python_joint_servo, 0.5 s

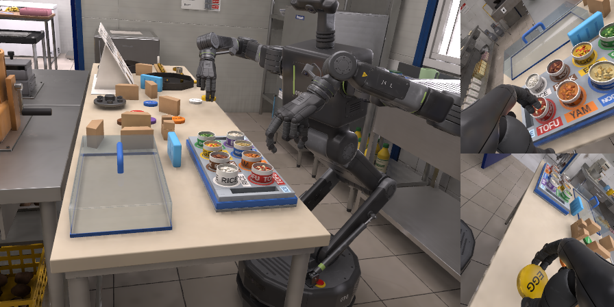R joints 103 108 -84 132 117 -67 -38, 300 -336 68, 1 0 -100, 51 86 0, 50, tips 15 13 124, 24 77 125, 6 78 125, -10 40 60, -21 40 54. L joints 98 74 -71 117 79 -74 30, 490 311 117, 0 0 -100, -97 22 0, 65, tips 15 -7 124, 24 -87 125, 6 -87 126, -10 -40 66, -22 -39 59. Torso joints 174. Base. Camera 1167 975 457, -56 -74 -37, -81 58 8
right.servo_j([1.794, 1.884, -1.459, 2.311, 2.047, -1.164, -0.666])
right.gripper.move(0.050)
right.move_thumb(0.015, 0.013, 0.124)
right.move_index(0.024, 0.077, 0.125)
right.move_middle(0.006, 0.078, 0.125)
right.move_ring(-0.010, 0.040, 0.060)
right.move_little(-0.021, 0.040, 0.054)
left.servo_j([1.712, 1.298, -1.231, 2.033, 1.384, -1.286, 0.530])
left.gripper.move(0.065)
left.move_thumb(0.015, -0.007, 0.124)
left.move_index(0.024, -0.087, 0.125)
left.move_middle(0.006, -0.087, 0.126)
left.move_ring(-0.010, -0.040, 0.066)
left.move_little(-0.022, -0.039, 0.059)
torso.move(0.174)
base.move(0.000, 0.000, 0.000)

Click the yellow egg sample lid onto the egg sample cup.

right.servo_j([1.798, 1.526, -1.255, 2.360, 1.837, -1.179, 0.000])
right.gripper.move(0.035)
right.move_thumb(0.018, 0.053, 0.112)
right.move_index(0.022, 0.056, 0.120)
right.move_middle(0.005, 0.057, 0.118)
right.move_ring(-0.010, 0.042, 0.057)
right.move_little(-0.021, 0.041, 0.052)
left.servo_j([1.712, 1.298, -1.232, 2.034, 1.383, -1.287, 0.532])
left.move_ring(-0.010, -0.040, 0.065)
left.move_little(-0.021, -0.039, 0.060)
